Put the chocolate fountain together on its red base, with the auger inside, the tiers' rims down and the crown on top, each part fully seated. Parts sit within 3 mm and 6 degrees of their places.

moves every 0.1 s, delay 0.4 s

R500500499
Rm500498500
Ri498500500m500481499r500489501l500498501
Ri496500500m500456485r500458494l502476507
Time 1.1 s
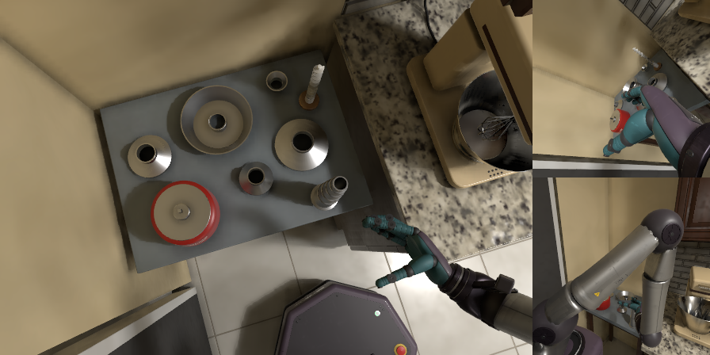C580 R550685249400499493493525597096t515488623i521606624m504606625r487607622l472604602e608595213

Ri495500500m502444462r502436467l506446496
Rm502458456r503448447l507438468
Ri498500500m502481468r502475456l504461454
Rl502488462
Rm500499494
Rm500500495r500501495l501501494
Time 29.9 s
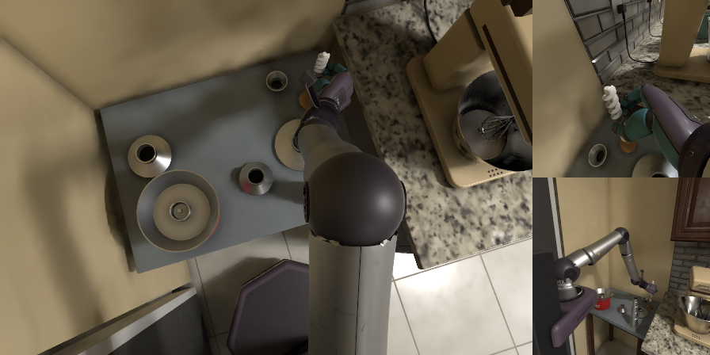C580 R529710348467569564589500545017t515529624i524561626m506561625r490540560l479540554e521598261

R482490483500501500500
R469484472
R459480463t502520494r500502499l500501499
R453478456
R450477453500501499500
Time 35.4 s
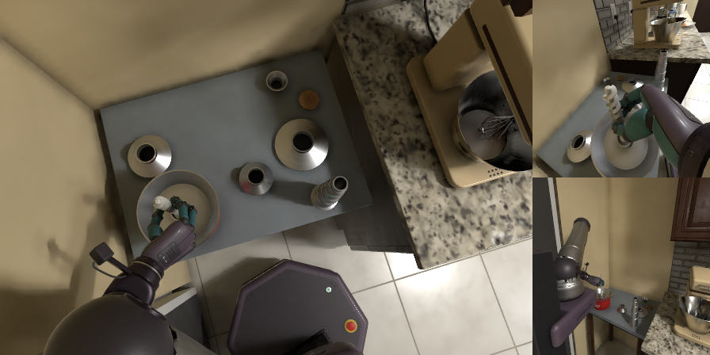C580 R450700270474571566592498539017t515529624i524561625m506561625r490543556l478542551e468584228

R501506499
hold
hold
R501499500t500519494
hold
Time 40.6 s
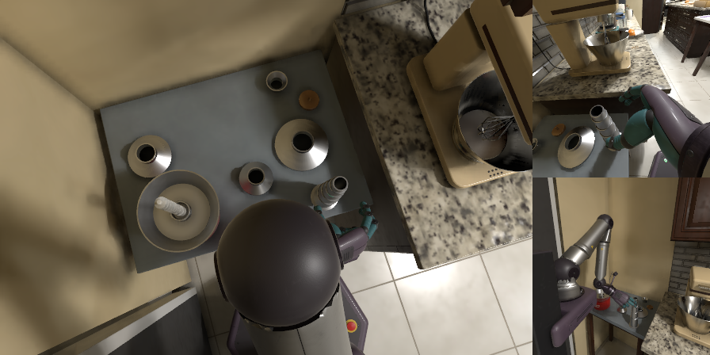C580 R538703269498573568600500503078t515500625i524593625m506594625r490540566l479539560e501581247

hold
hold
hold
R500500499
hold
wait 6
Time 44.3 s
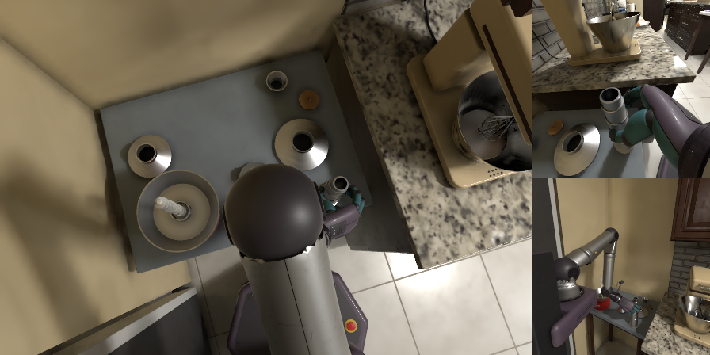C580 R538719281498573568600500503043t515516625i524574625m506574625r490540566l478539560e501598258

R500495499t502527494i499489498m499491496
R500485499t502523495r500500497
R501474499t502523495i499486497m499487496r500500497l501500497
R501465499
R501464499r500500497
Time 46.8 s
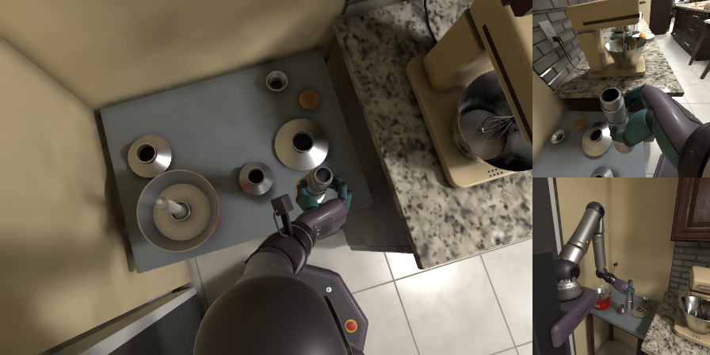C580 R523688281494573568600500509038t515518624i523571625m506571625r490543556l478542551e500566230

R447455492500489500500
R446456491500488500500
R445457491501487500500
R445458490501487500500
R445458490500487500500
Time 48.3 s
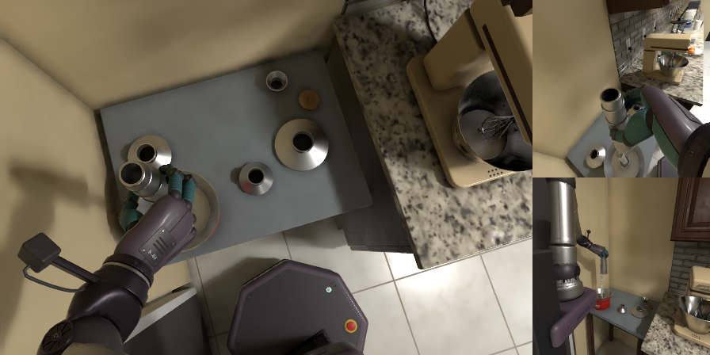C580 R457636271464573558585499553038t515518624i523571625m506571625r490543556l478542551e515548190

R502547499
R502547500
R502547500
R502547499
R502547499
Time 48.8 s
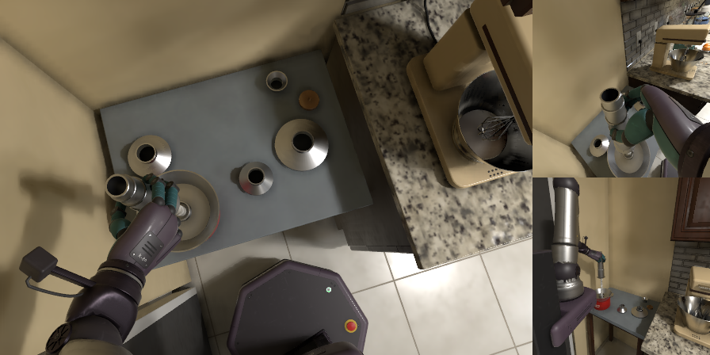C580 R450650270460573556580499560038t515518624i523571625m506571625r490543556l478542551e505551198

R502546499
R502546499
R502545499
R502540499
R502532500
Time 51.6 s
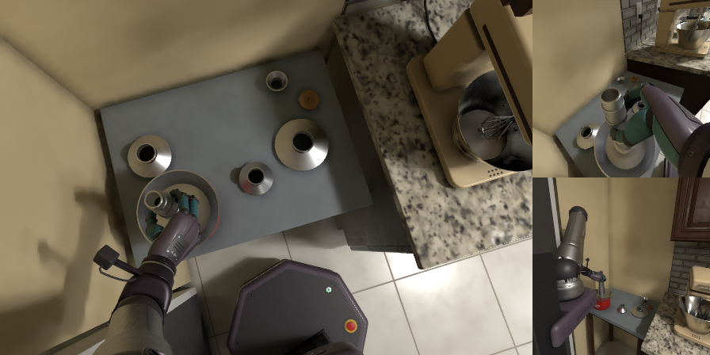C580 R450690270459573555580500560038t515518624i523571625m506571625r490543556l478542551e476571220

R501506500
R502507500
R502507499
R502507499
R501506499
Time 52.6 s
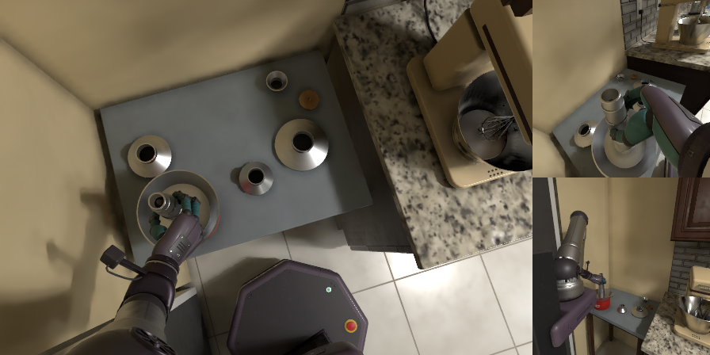C580 R450696270459573555580500560038t515518624i523571625m506571625r490543556l478542551e472576222

hold
hold
hold
hold
R502500500t501516497i499491498m500493498
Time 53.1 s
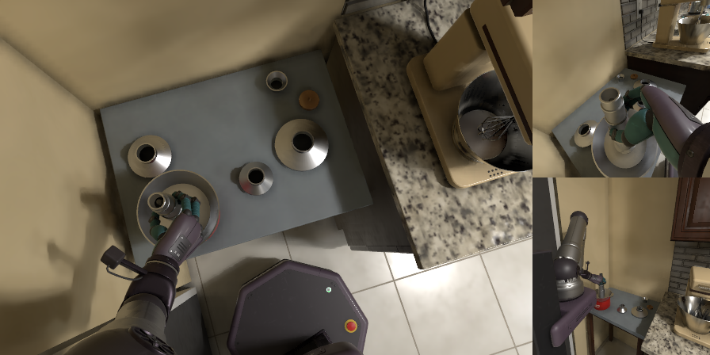C580 R450696270459573555580500560038t515518624i524571625m506571625r490543556l478542551e472576223

Rt500504500i500498500m500498500
Rt500498500i500502500m500501500
Rt500497500i500504500m500504500
Rt500495500i500508500m500508500r500500501l500500501
Rt500482499i500519500m500521500r500498504l501498503
Rt500484500i500518500r500499503l500499503
Rt500490500r500498506l501498505
Rr500499505l500499503
Rt500501500r500500504
Rr500500502l500500502
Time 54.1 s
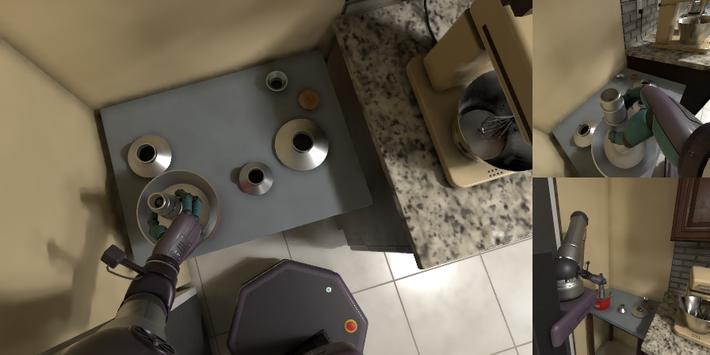C580 R450697270459573555580500560056t515510625i524581626m506580625r490542557l478541552e472576223

Rr500500502
R502499499
Rr500500502l501500502
hold
hold
R503497498
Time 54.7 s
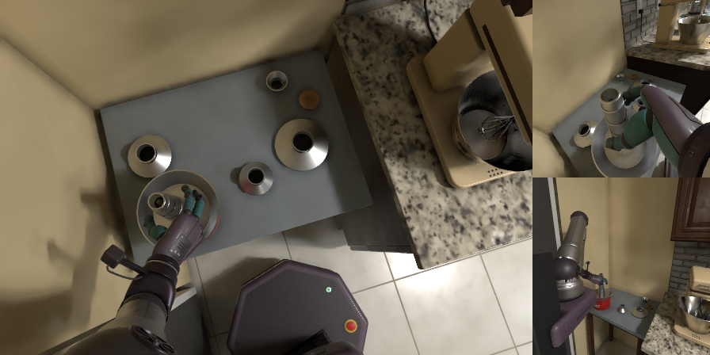C580 R450696270459573555580500560078t515500624i524593625m506593625r490540565l478539558e472576223

R507490492
R512481486
R517472479
R524470480
R536477490
R548490504500501500500
R553504520500504500500
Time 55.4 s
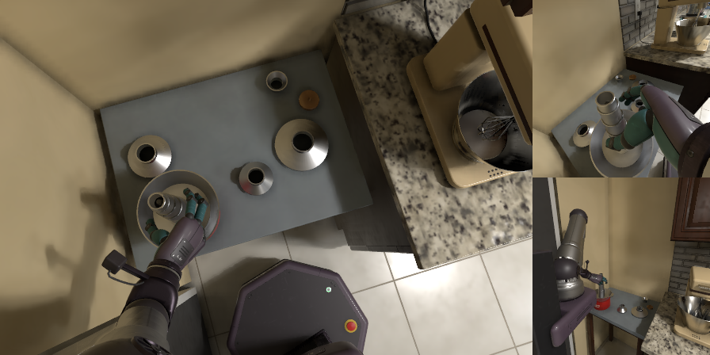C580 R452693267459573555580500560078t515500624i524593625m506593625r490541566l479539559e474574221

R554515531500507500500
R552521537500509500500
R552524539500510500500
R552524539500511500500
R553524540500511500500
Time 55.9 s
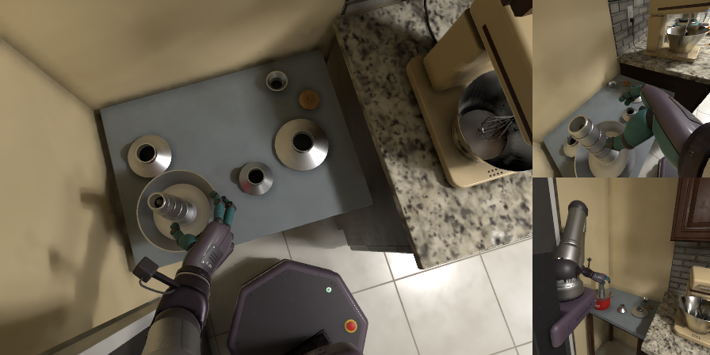C580 R468687267460573556581500558078t515500624i524593625m506593625r490541566l479539559e483566218

R553524539500511500500
R552525539500510500500
R551526539500510500500
R551528538500509500500
R550532536500509500500
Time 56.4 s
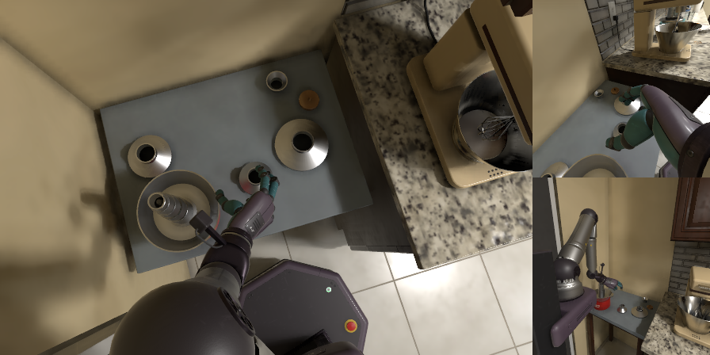C580 R488697283468573561589500546078t515500624i524593625m506593625r490541566l479539559e485574231

R549537533500507500500
R547541530500506500500
R543545527500505500500
R537548522
R529548516500502500500
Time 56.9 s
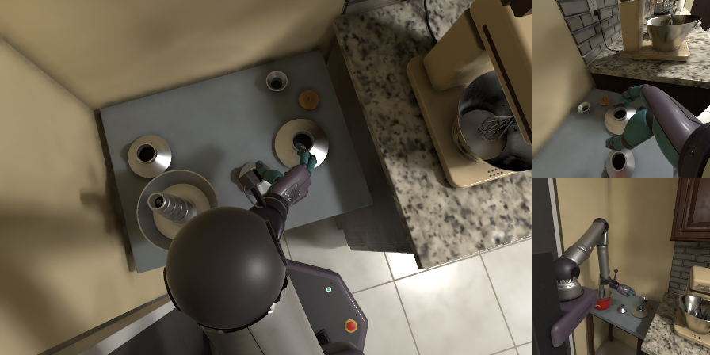C580 R509709299476573564594500534078t515500624i524593625m506593625r490541566l479539559e491585246

R519541509
R511531504500501500500
R505518501
hold
hold
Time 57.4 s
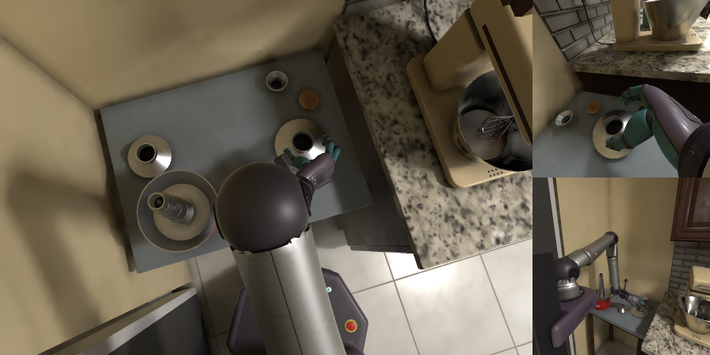C580 R524727309480573565596500529078t515500624i524593625m506593625r490541566l479539559e498603260

hold
hold
hold
hold
R499499499
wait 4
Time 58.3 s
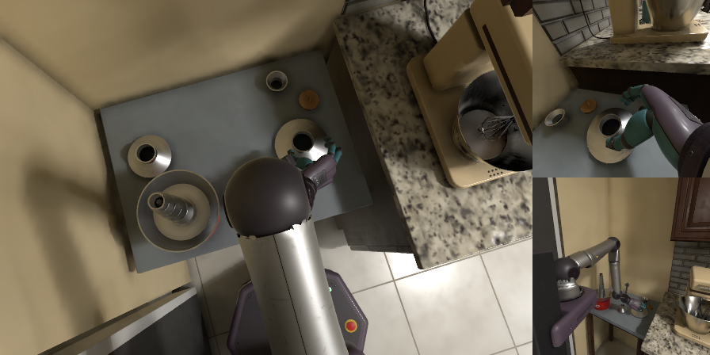C580 R526734310480573565596500529078t515500624i524593625m506593625r490541566l479539559e499612263

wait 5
Ri500501500m500499500
Rt500497500i497504500m499486497
Rt500492500i494509500m499465482
Rt500489499i493510499m500454460
Rt500491498i494507498m501467455
hold
Rm501497487
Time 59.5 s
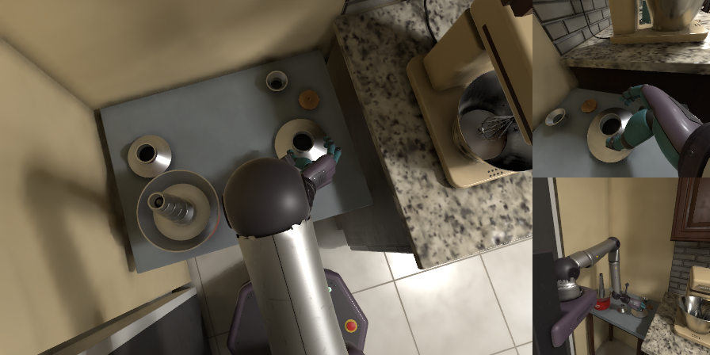C580 R526734310480573565596500529078t515500624i523595625m506590625r490541566l479539559e499611263

Rt500499500m500499496
hold
Rm500500499
hold
hold
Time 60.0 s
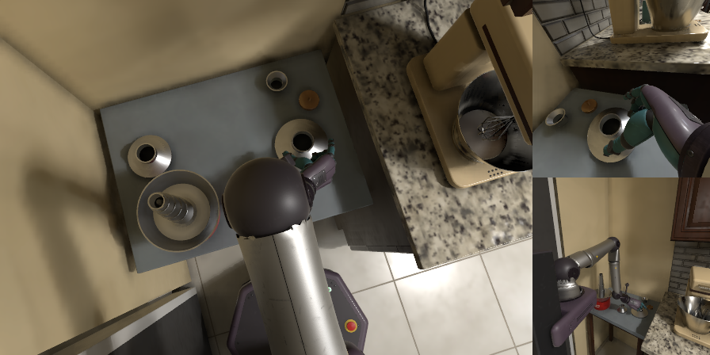C580 R526734310480573565596500529071t515488623i515605624m506544576r490541566l479539559e499611263

R499508505t500512502i500489502
R498517510501500500500
R497525514t500512501
R497527514t500503500i500495500
R497525513t500502500
R497521511
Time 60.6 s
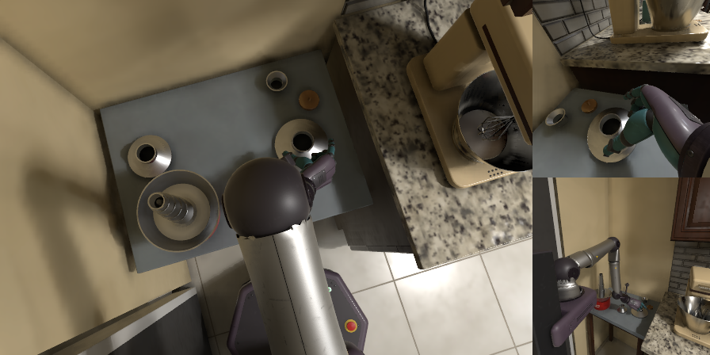C580 R526734310480573565596500529071t515488623i515605624m506544575r490541566l479539559e499612263

R498513507t500510500i500492501m500500498r500500498l500500499
Rt500501500i500497500m500500499r500500499l500499500
Rt500509500i500488500m500500498r500500498l500500498
Rt500496499i500504499m500500501r500500501l500500501
hold
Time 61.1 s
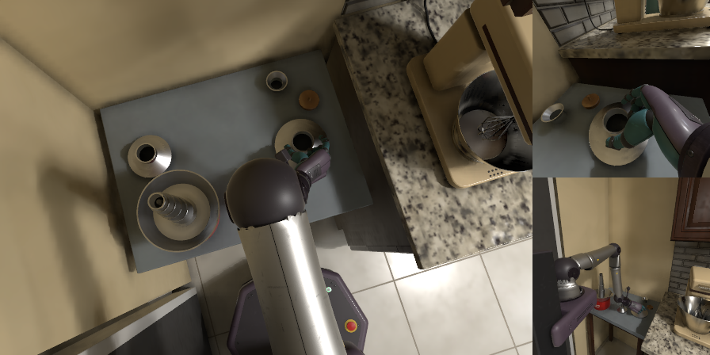C580 R524743315480572566596500529052t515501625i515592625m506544575r490541566l479539559e499622265

hold
Ri500503500
Rt500506500i500494500
Ri500494500
Rt500506500
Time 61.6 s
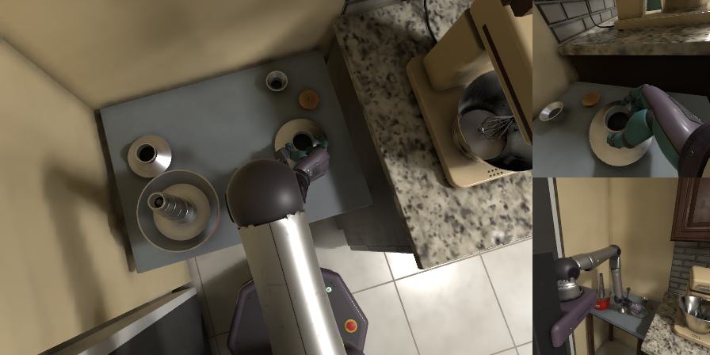C580 R524746317480572566596500528046t515504624i515588625m506544574r490540566l479539559e499624265

Rt500505500i500495500
Rt500505500i500494500
Rt500505500
Rt500499500i500499500
R500500499t500506500i500494500m500500499r500500499l500500499
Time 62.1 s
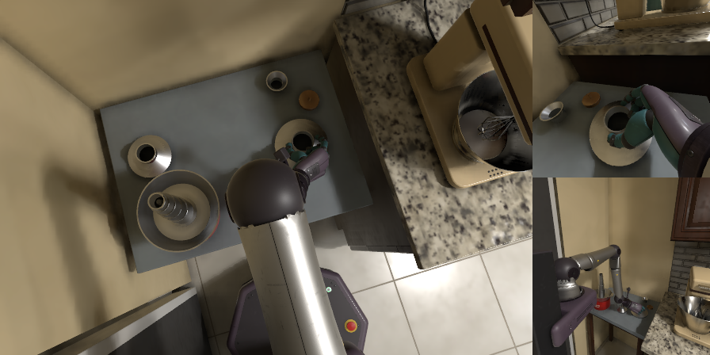C580 R524746317480572566596500529042t515508624i515585625m506544574r490541566l479539560e499624265

Rt501512499i501488499m500500497r500500497l500500497
Rt501517498i501484498l501500497
R500494499m500500497r500500497
R501485499t501517498i502483498m500500497r500500497l501501497
R501474500i502483498m500500497
R501466499m500500497r500500497
R500464499m500500497r500500497l500500498
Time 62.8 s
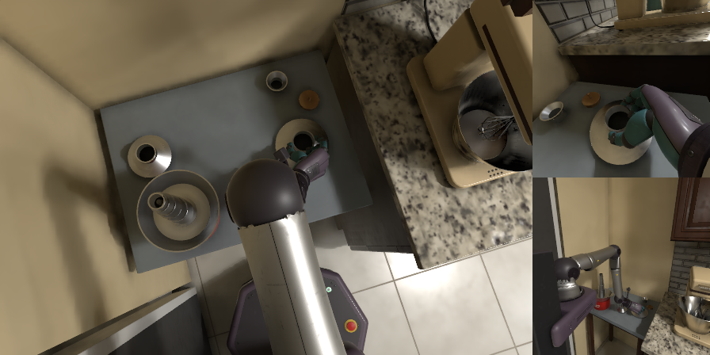C580 R524746317480572566596500529035t515512624i515580625m506544572r490540564l479539557e499624265

R500468499
R500477499m500500497r500501497l500500498
hold
R501494499
Rm500501498r499501499l500501499
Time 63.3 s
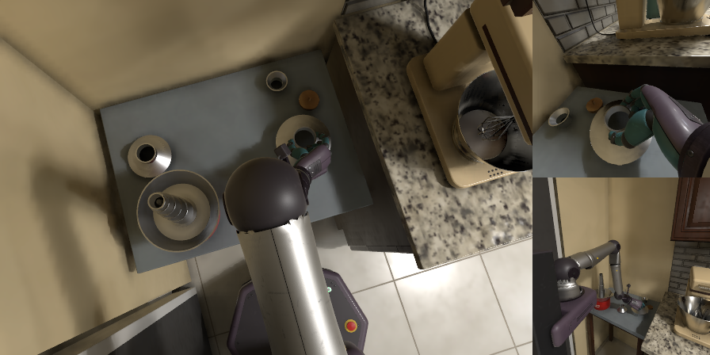C580 R524737317480572566596500529035t515512624i515580625m506544567r490540560l479540554e499615264

hold
hold
R495490496r500501499l500501499
R488479492
R478464486
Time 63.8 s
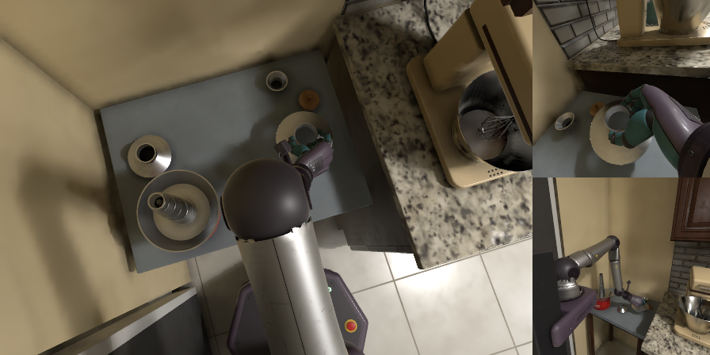C580 R524731317480573566596500529035t515512624i515580625m506544564r490542557l479541552e499609262

R471453482
R467446479
R465443478500499500500
R464442477
R464442477
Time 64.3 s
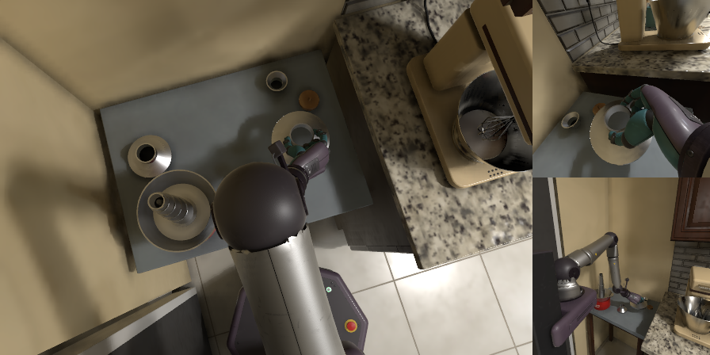C580 R521726315480573566596500529035t515512624i515580625m506545563r490543556l478542551e497604260

R463443477500498500500
R462445476500497500500
R460446475500496500500
R459448474500495500500
R458449473500493500500
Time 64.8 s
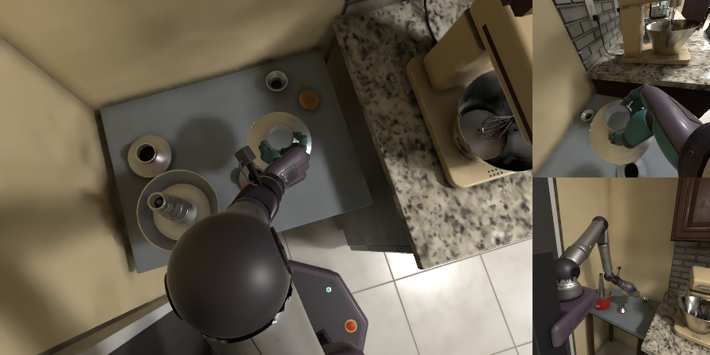C580 R505701306480572566596500529035t515512624i515580625m506545563r490543556l478542551e492583245

R457451473500492501500
R457453472500491501500
R456454471500490501500
R455455470500489500500
R454456470500489500500t503517498
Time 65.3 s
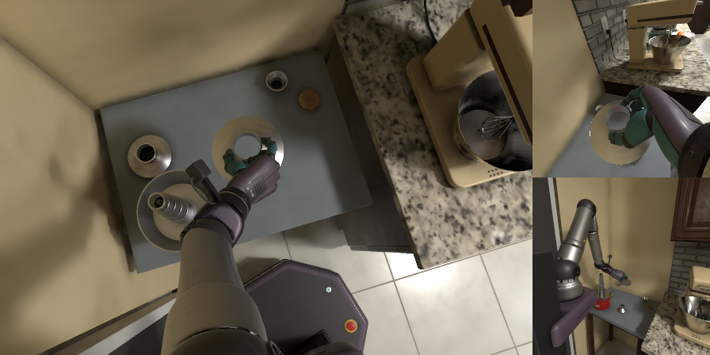C580 R488680296476573564593500536035t515512624i515580625m506545563r490543556l478542551e493565225

R452462468500487500500
R451472467500486500500
R452491465500484500500
R455509466500484500500
R467528474500487500500
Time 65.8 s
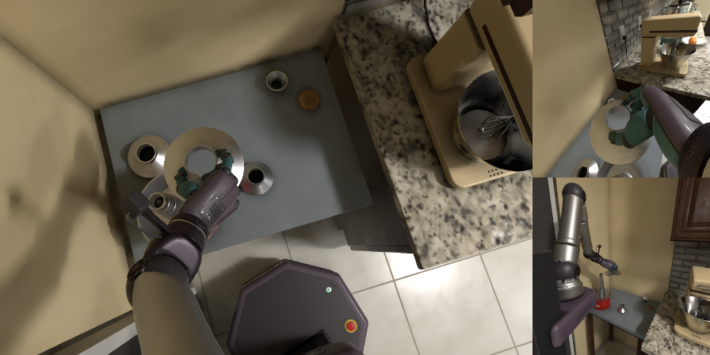C580 R470662284467573560588500548035t516512624i515580625m506545563r490543556l478542551e500554207

R480539484
R492545493t500517498
R498547497
R501547499500499501500
R502547499
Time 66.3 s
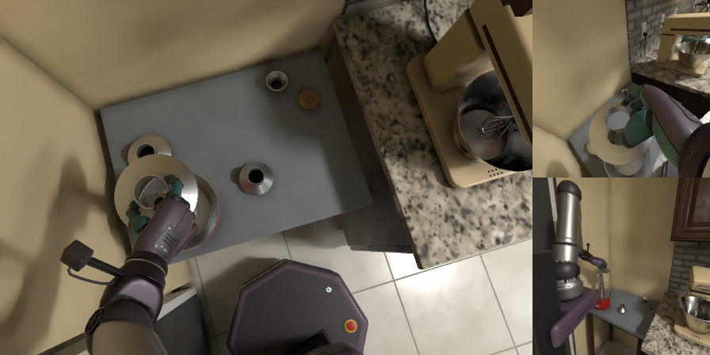C580 R451662271456573553576499565035t517512624i515580625m506545563r490543556l478542551e499553202

R502546499
R502545499
R502540500
R502533500
R502520500
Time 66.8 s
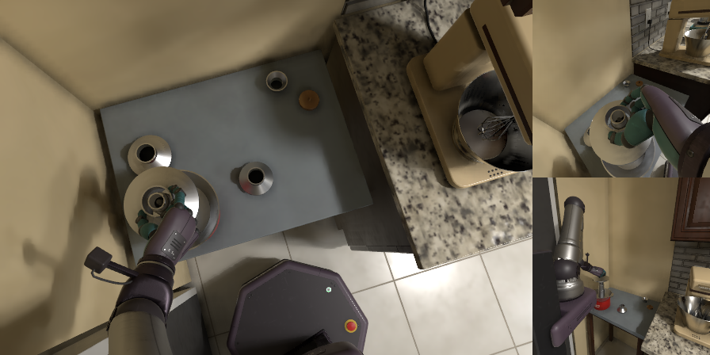C580 R450681270454572552575500566035t516512624i515580625m506545563r490543556l478542551e484563213

R502510499
hold
R502500499
hold
hold
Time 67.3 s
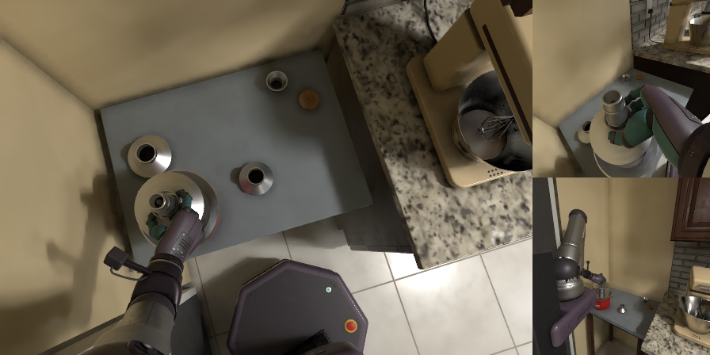C580 R450695270454572552575500566035t516512624i515580625m506545563r490543556l478542551e473574220

hold
hold
R502499500
hold
hold
R502499500
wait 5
R501501499
R501503498
R501505498
R501506499
R501506499
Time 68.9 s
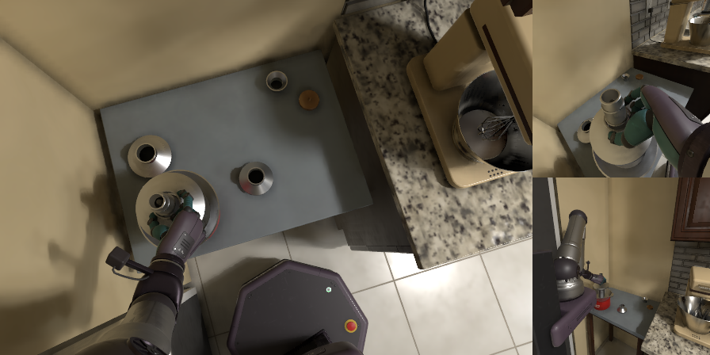C580 R450696270454572552575500566035t516512624i515580625m506545563r490543556l478542551e472575221

R502506500
R502506499
R502507500t499517498
R501507500
R501507500
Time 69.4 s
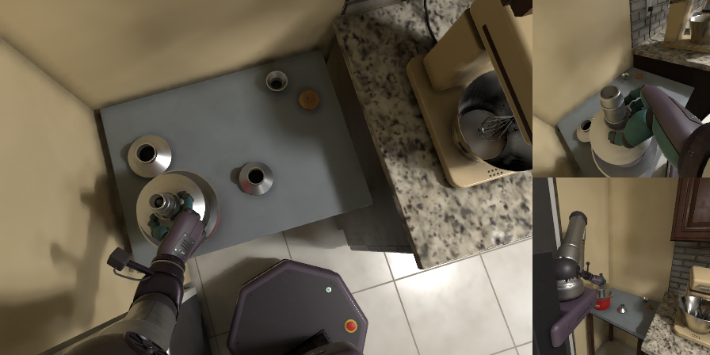C580 R450697270454572552575500566035t516512624i515580625m506545563r490543556l478542551e471577222

R501506500
R502506499
R502506499t502517498
R502507499
R501506500
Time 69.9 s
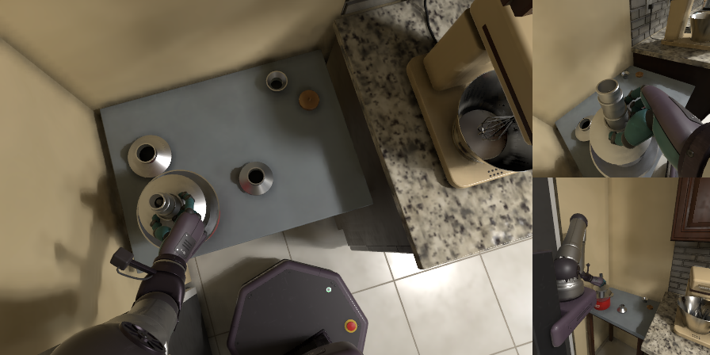C580 R450701270454572552575500566035t514512624i515580625m506545563r490543556l478542551e469579223

R501506500
R502506500
R502507499
R502507499
R501507499
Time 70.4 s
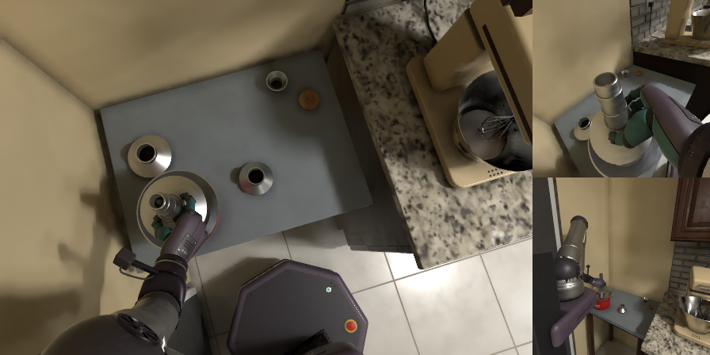C580 R450704270454572552575500566035t515512624i515580625m506545563r490543556l478542551e467582224

R501506500
R501506500
R502506500
R502507500
R502507499
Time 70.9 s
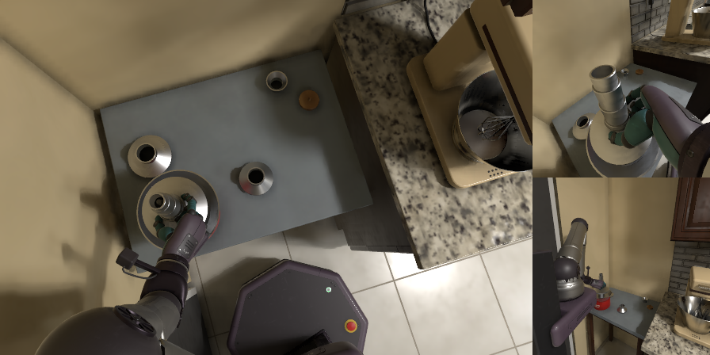C580 R450707270454572552575500566035t515512624i515580625m506545563r490543556l478542551e466585225

R501506499
hold
hold
R501499500
hold
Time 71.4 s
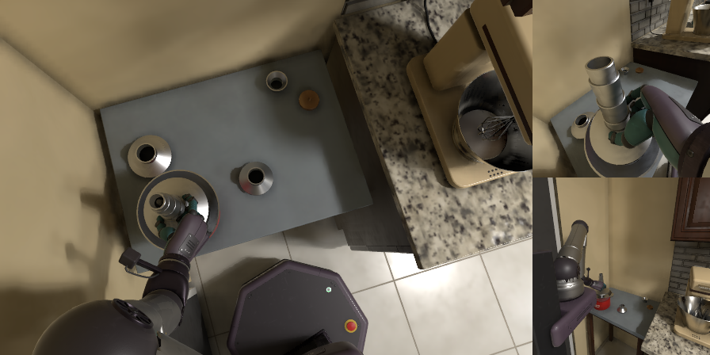C580 R450710270454572552575500566035t515512624i515580625m506545563r490543556l478542551e464588226

hold
hold
hold
hold
Rt497490500i499507500
